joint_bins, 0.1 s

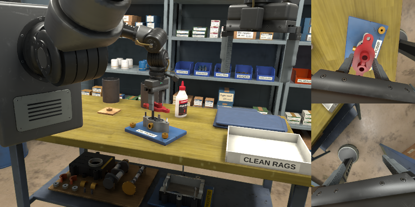R joints 5 135 7 122 -72 43 130, 329 -481 1348, 0 0 -100, 0 -100 0, 110. L joints 102 -2 -118 63 -70 23 72, 612 56 1097, 0 0 -100, -99 -10 0, 54. Torso joints 889. Camera -160 -701 1422, 68 67 -28, 71 -71 3

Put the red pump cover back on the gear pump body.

128 128 128 128 128 128 128 255 126 127 127 127 129 127 128 103 128
